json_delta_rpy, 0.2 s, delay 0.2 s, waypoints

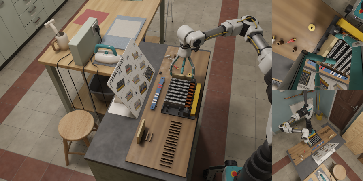R 500 -430 94, -1 -1 -100, 11 99 -1, 121, tips 0 53 154, 64 35 201, -65 36 201. Base. Camera 486 730 1202, 19 -64 -74, -98 -20 -7

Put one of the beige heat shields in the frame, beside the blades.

{"arm": {"position": {"x": -0.1, "y": 0.0, "z": -0.3}, "rotation": {"roll": 0.5, "pitch": -0.4, "yaw": -0.5}, "grip": 0.72, "thumb": {"thumb_x": 0.0, "thumb_y": -0.1, "thumb_z": 0.2}, "index": {"index_x": 3.9, "index_y": 1.9, "index_z": 0.0}, "middle": {"middle_x": -3.0, "middle_y": 2.0, "middle_z": 0.0}}, "base": {"forward": -0.1, "left": 0.1, "turn_left": 0.0}}
